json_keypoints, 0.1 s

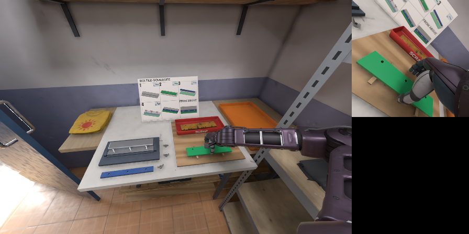R 494 -238 53, 0 -1 -100, 100 -2 0, 64, tips 13 1 104, 17 78 105, 3 77 105, -10 78 103, -23 76 91. Base. Camera 136 -14 556, 78 -11 -62, -14 -99 0
{"arm": {"points": [494.8, -237.2, 173.0, 452.4, -237.2, 53.1, 536.4, -238.6, 52.9], "thumb": [12.6, 1.0, 104.5], "index": [17.4, 78.0, 104.9], "middle": [3.1, 77.3, 105.0], "ring": [-10.2, 77.8, 102.5], "little": [-22.8, 76.0, 91.3]}, "base": [0.0, 0.0, 0.000]}

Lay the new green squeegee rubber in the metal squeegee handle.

{"arm": {"points": [494.4, -237.3, 150.3, 451.8, -237.2, 30.3, 537.0, -238.6, 30.3], "thumb": [12.6, 0.2, 104.5], "index": [17.4, 78.6, 104.9], "middle": [3.1, 77.7, 105.0], "ring": [-10.1, 78.5, 102.5], "little": [-23.6, 79.7, 89.7]}, "base": [0.1, -0.1, 0.000]}
